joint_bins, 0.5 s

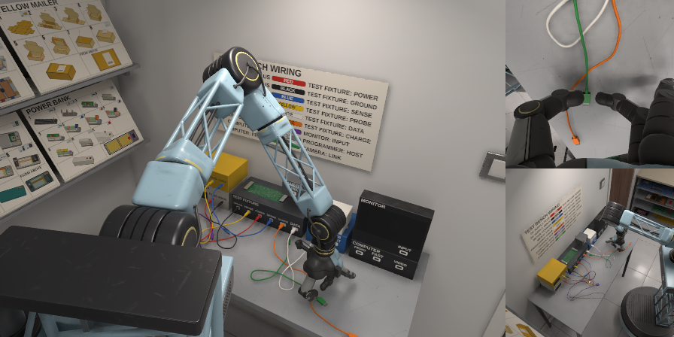R joints 2 69 -42 121 98 38 -77, 459 -329 27, 3 -2 -100, 75 -66 4, 18, tips 0 -21 158, 30 120 161, 0 20 160, -30 124 158. Torso joints 677. Base. Camera -403 -237 975, 85 12 -52, 15 -99 2

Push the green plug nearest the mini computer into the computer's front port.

129 137 131 123 137 129 124 30 128 128 128 128 128 128 128 128 128 128 128 128 128 128 128 128
